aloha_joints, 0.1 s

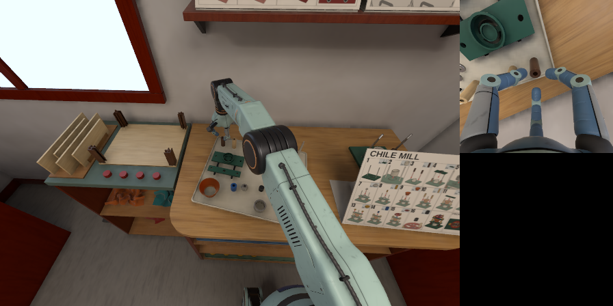R joints -23 67 31 -3 71 -5, 666 282 84, 9 3 -100, 87 48 9, 36, tips 0 -26 147, 22 13 146, -22 13 146. Torso joints 304. Base. Camera 46 214 701, 63 3 -77, 5 -100 0
[-0.398, 1.174, 0.540, -0.044, 1.241, -0.092, 0.25, 0.000, -0.026, 0.147, 0.022, 0.013, 0.146, -0.022, 0.013, 0.146, 0.304, 0.000, 0.000, 0.000]

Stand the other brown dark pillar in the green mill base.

[-0.400, 1.199, 0.548, -0.047, 1.210, -0.088, 0.25, 0.000, -0.026, 0.147, 0.022, 0.013, 0.146, -0.022, 0.013, 0.146, 0.304, 0.000, 0.000, 0.000]
